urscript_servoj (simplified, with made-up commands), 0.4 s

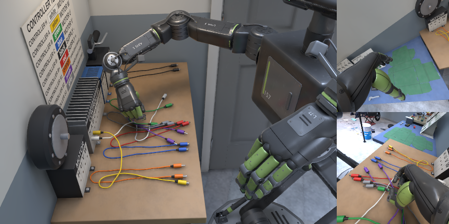R joints 92 51 -107 72 -40 81 117, 449 -257 919, -42 5 -91, 13 99 -1, 7, tips 17 31 107, 18 63 108, 7 44 74, -10 40 66, -21 39 60. L joints 23 119 18 118 116 -79 34, 329 333 1232, 0 0 -100, -100 0 0, 96, tips 15 12 123, 21 -106 124, 4 -106 125, -13 -107 122, -28 -104 102. Torso joints 403. Base. Camera 579 612 1634, -19 -76 -63, -96 26 -2
right: servoj([1.5993, 0.8847, -1.8611, 1.2575, -0.7035, 1.4063, 2.0461])
right: rq_move(237)
right: set_thumb([0.017, 0.031, 0.107])
right: set_index([0.018, 0.063, 0.108])
right: set_middle([0.007, 0.044, 0.074])
right: set_ring([-0.010, 0.040, 0.066])
right: set_little([-0.021, 0.039, 0.060])
left: servoj([0.4054, 2.0761, 0.3108, 2.0616, 2.0270, -1.3766, 0.5882])
left: rq_move(0)
left: set_thumb([0.015, 0.012, 0.123])
left: set_index([0.021, -0.106, 0.124])
left: set_middle([0.004, -0.106, 0.125])
left: set_ring([-0.013, -0.107, 0.122])
left: set_little([-0.028, -0.104, 0.102])
set_torso([0.403])
set_base([0.000, 0.000, 0.0000])

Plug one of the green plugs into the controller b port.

right: servoj([1.5720, 0.9019, -1.8618, 1.2672, -0.7000, 1.3599, 2.0512])
right: rq_move(238)
right: set_thumb([0.017, 0.032, 0.107])
right: set_index([0.018, 0.063, 0.107])
right: set_ring([-0.010, 0.040, 0.065])
set_base([0.000, 0.000, -0.0001])
